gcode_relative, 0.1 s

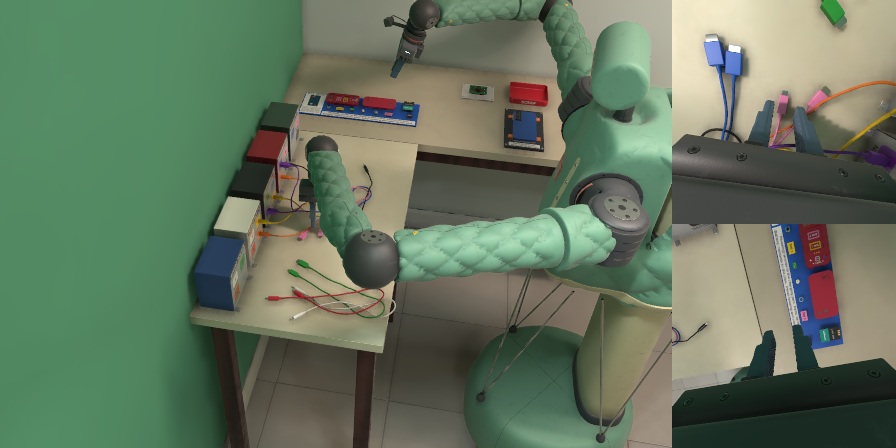R 616 -493 201, 34 -1 -94, -2 -100 0, 23. L 755 48 37, -1 24 -97, 100 8 0, 26. Base. Camera 493 1458 1366, 11 -72 -68, -99 -16 1

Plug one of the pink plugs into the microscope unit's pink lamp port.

T1 G91 G1 X-0.2 Y0.6 Z0.4
T2 G91 G1 X0.0 Y0.6 Z-7.1 A-0.4 B0.0 C0.0 S25.8
